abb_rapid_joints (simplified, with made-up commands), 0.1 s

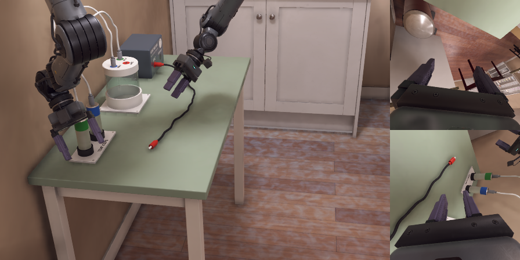R joints -44 37 -6 91 -55 9 62, 65 -221 907, 7 79 -61, 7 61 79, 39. L joints -50 10 -14 112 15 -100 136, -38 233 929, -62 7 -78, -58 -72 39, 94. Torso joints 689. Base. Camera -1162 962 1678, 61 -63 -48, -74 -67 -5
T_ROB_R: MoveAbsJ [-43.8,37.2,-6.2,91.2,-54.9,8.8,61.6], v10, fine, tool0;
T_ROB_R: g_MoveTo 38.8;
T_ROB_L: MoveAbsJ [-49.9,9.9,-13.9,111.8,15.5,-99.8,136.2], v10, fine, tool0;
T_ROB_L: g_MoveTo 94.0;
Set_torso [688.7];
Set_base [0.0,0.0,0.0];

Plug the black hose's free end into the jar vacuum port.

T_ROB_R: MoveAbsJ [-41.2,32.6,-6.9,88.9,-60.8,2.5,84.2], v300, fine, tool0;
T_ROB_L: MoveAbsJ [-50.0,9.9,-13.9,111.8,15.5,-99.8,136.1], v10, fine, tool0;
